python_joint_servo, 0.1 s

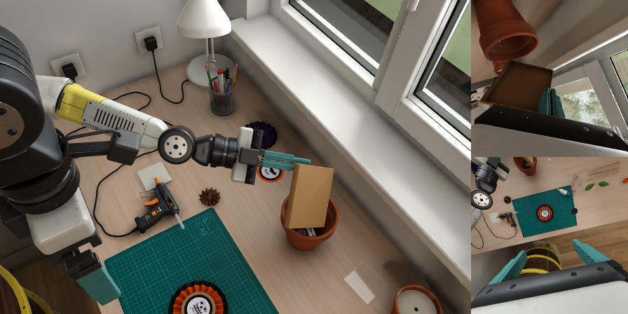R joints 4 10 0 83 -9 86 -4, 538 -256 472, 0 0 -100, 0 -100 0, 110. L joints 9 79 54 60 -22 -13 97, 952 -166 252, 81 -57 -16, 53 58 62, 2. Camera 590 -518 923, 30 52 -80, 87 -50 0
right.servo_j([0.078, 0.171, -0.005, 1.448, -0.158, 1.508, -0.074])
right.gripper.move(0.110)
left.servo_j([0.149, 1.387, 0.943, 1.044, -0.378, -0.219, 1.694])
left.gripper.move(0.002)

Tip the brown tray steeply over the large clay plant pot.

left.servo_j([0.195, 1.438, 1.040, 1.070, -0.445, -0.256, 1.696])
left.gripper.move(0.000)
